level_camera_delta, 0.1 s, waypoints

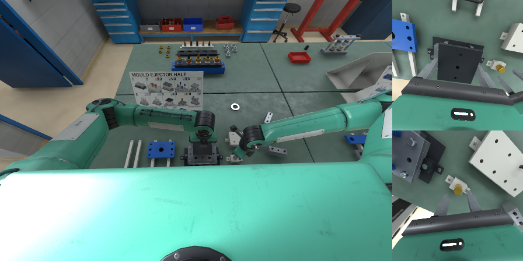R 221 661 222, 0 100 -1, 71 1 71, 44. L 31 609 253, 0 100 1, 100 0 2, 94. Base. Head -2 61. Camera 750, 0 88 48, 100 0 0

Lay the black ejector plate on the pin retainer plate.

R499500500500501501500 L500497500500500500490 B500500500
